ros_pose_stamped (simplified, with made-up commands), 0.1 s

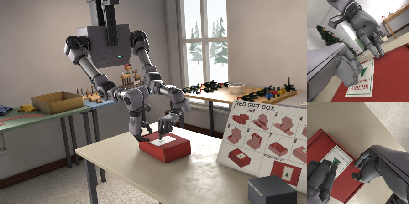R 562 -85 857, -14 73 -67, 2 -68 -74, 20, tips 15 29 124, 22 64 126, 5 64 125, -11 40 66, -27 38 59. L 627 -51 851, 16 -47 -87, -28 82 -50, 0, tips 20 -43 80, 20 -44 123, 5 -43 75, -11 -40 66, -27 -37 60. Base. Camera 1779 -820 1366, -82 53 -23, 56 83 -9
right_pose: {position: {x: 0.5625, y: -0.0851, z: 0.8568}, orientation: {x: -0.914, y: -0.037, z: 0.060, w: 0.400}}
right_gripper: {position: 0.0200}
right_thumb: {thumb_x: 0.0152, thumb_y: 0.0291, thumb_z: 0.1244}
right_index: {index_x: 0.0220, index_y: 0.0641, index_z: 0.1257}
right_middle: {middle_x: 0.0050, middle_y: 0.0640, middle_z: 0.1253}
right_ring: {ring_x: -0.0113, ring_y: 0.0402, ring_z: 0.0658}
right_little: {little_x: -0.0271, little_y: 0.0379, little_z: 0.0592}
left_pose: {position: {x: 0.6267, y: -0.0513, z: 0.8513}, orientation: {x: -0.159, y: 0.953, z: -0.256, w: 0.043}}
left_gripper: {position: 0.0000}
left_thumb: {thumb_x: 0.0205, thumb_y: -0.0434, thumb_z: 0.0804}
left_index: {index_x: 0.0202, index_y: -0.0442, index_z: 0.1234}
left_middle: {middle_x: 0.0050, middle_y: -0.0435, middle_z: 0.0746}
left_ring: {ring_x: -0.0113, ring_y: -0.0403, ring_z: 0.0664}
left_little: {little_x: -0.0270, little_y: -0.0373, little_z: 0.0597}
base: {forward: 0.0000, left: 0.0000, turn_left: 0.000}

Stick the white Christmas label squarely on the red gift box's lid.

right_pose: {position: {x: 0.5604, y: -0.0849, z: 0.8519}, orientation: {x: -0.912, y: -0.038, z: 0.059, w: 0.404}}
right_gripper: {position: 0.0292}
right_thumb: {thumb_x: 0.0153, thumb_y: 0.0288, thumb_z: 0.1243}
right_index: {index_x: 0.0221, index_y: 0.0646, index_z: 0.1252}
right_middle: {middle_x: 0.0050, middle_y: 0.0817, middle_z: 0.1292}
right_ring: {ring_x: -0.0115, ring_y: 0.0402, ring_z: 0.0659}
right_little: {little_x: -0.0274, little_y: 0.0378, little_z: 0.0593}
left_pose: {position: {x: 0.6255, y: -0.0643, z: 0.8448}, orientation: {x: -0.159, y: 0.953, z: -0.255, w: 0.043}}
left_thumb: {thumb_x: 0.0206, thumb_y: -0.0441, thumb_z: 0.0801}
left_index: {index_x: 0.0208, index_y: -0.0458, index_z: 0.1239}
left_middle: {middle_x: 0.0050, middle_y: -0.0430, middle_z: 0.0747}
left_ring: {ring_x: -0.0111, ring_y: -0.0402, ring_z: 0.0668}
left_little: {little_x: -0.0269, little_y: -0.0373, little_z: 0.0600}
base: {forward: 0.0000, left: -0.0001, turn_left: 0.000}
